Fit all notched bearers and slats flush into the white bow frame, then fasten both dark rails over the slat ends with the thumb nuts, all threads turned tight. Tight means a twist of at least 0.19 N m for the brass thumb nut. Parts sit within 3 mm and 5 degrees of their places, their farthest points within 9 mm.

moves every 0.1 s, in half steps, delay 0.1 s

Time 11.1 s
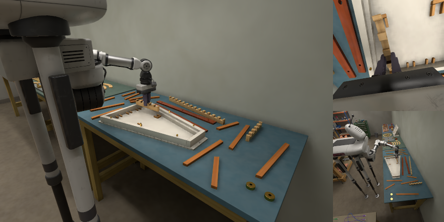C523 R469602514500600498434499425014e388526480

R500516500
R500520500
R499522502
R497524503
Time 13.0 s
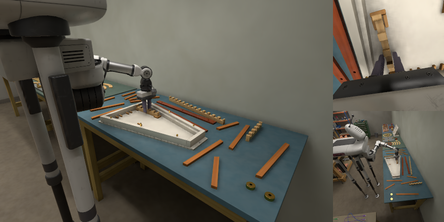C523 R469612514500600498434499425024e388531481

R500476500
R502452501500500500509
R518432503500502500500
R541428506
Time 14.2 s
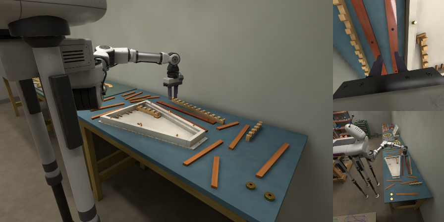C523 R513595523499600499424499435033e430528491

R614506523503512499500
R604512521503510499500
R584524518
R562536513501504498500
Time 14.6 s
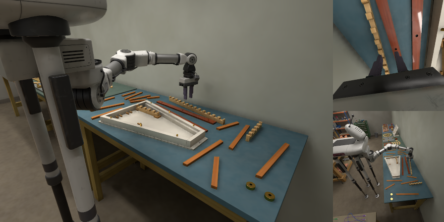C523 R535597527499600499420499440033e453533489

R533540510
R511536505
R501520503502500501500
hold
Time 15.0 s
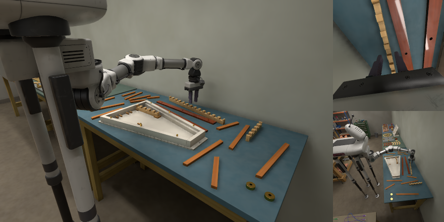C523 R539604528500600500419499441033e458538488

hold
hold
R499514502
R499530502
R500542500
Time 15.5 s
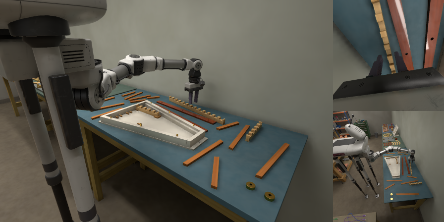C523 R539606528499600500419499441033e459539488

R500542500
R500536500
R500526500
R500512500
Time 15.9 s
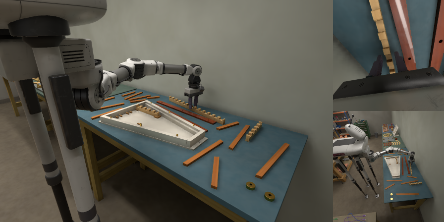C523 R539613528499600500419499441033e459543489

R500504500
hold
R500500500500500500467
hold
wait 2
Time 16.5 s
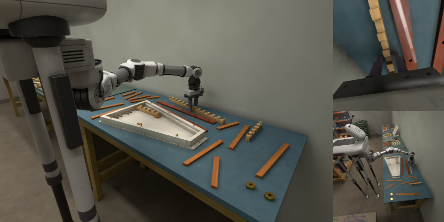C523 R539614528499600500419499441033e459543489

hold
hold
hold
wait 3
R500482500
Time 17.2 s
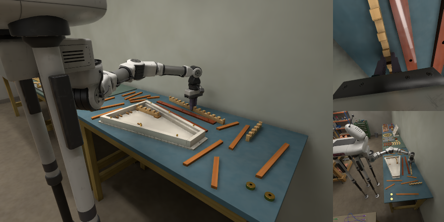C523 R539614528499600500419499441015e459543489

R500460500
R498432499
R494416493
R471414472500498500500
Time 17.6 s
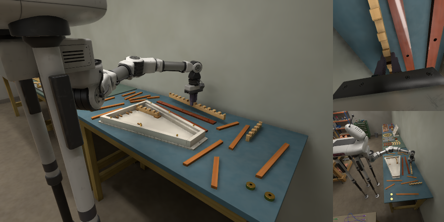C523 R538603528499600500419500441015e458537489

R444426448500494500500
R420454429500492500500
R412480417498490499500
R408498411497488501500
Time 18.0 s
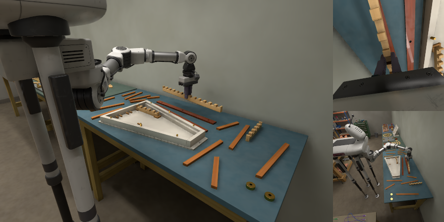C523 R524592515500600501422501437015e438527491

R406500410497488501500e395466492
R406502410497488501500e400466485
R406502410498488499500
R408502411498488499500
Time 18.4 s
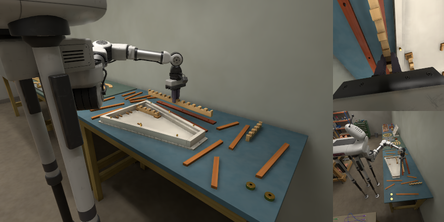C523 R506592497500600500428500431015e417520488

R407504412499488502500e410496477
R415510420499490502500e416520482
R427518432497492501500e431524484
R448530449
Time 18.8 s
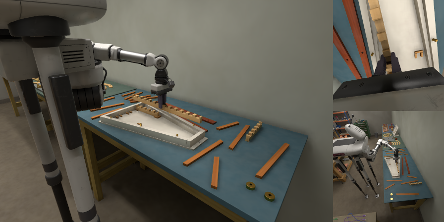C523 R489594480500600500433500426015e399521484

R466538468
R485536485
R495526496
R500512500
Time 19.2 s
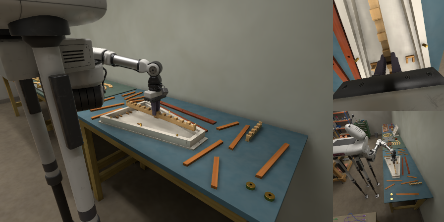C523 R484601476500600499434499425015e396524483

hold
hold
R503500499
R503502497501498498500
R503506497
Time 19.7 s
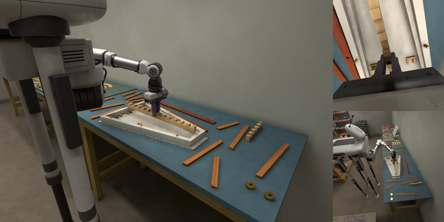C523 R485601476500600499434500425015e396525483

R501510498499500497500
R500512500
R497510501
R497508503
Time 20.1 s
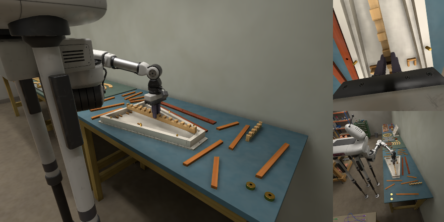C523 R485604476502600499434500425015e396526483

R497506503
R497506501
R500508500502500501500
R500514500503500503500
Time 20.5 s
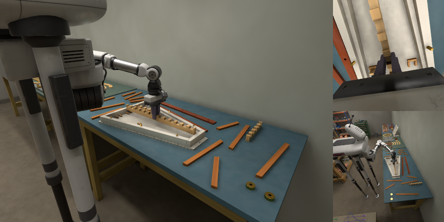C523 R484605476501600499434500425015e396527484

R502520501
R501522498
R501522498
R500518500
